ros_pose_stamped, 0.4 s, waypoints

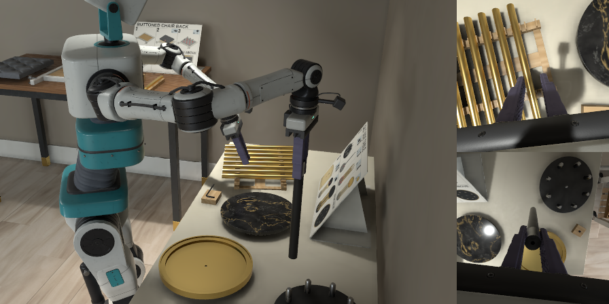R 508 -399 346, 0 -1 -100, -61 -79 1, 24. L 529 181 107, 34 -11 -94, -37 -93 -3, 29. Base. Camera 62 -1467 930, 21 88 -42, 97 -23 0
right_pose: {position: {x: 0.5081, y: -0.3992, z: 0.3461}, orientation: {x: 0.947, y: -0.322, z: 0.000, w: 0.003}}
right_gripper: {position: 0.0242}
left_pose: {position: {x: 0.5285, y: 0.1809, z: 0.1073}, orientation: {x: 0.965, y: -0.189, z: 0.179, w: 0.020}}
left_gripper: {position: 0.0292}
base: {forward: 0.0000, left: 0.0000, turn_left: 0.000}

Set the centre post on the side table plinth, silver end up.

right_pose: {position: {x: 0.5079, y: -0.3983, z: 0.3475}, orientation: {x: 0.947, y: -0.322, z: 0.000, w: 0.002}}
right_gripper: {position: 0.0000}
left_pose: {position: {x: 0.5292, y: 0.1912, z: 0.0833}, orientation: {x: 0.984, y: -0.140, z: 0.098, w: -0.042}}
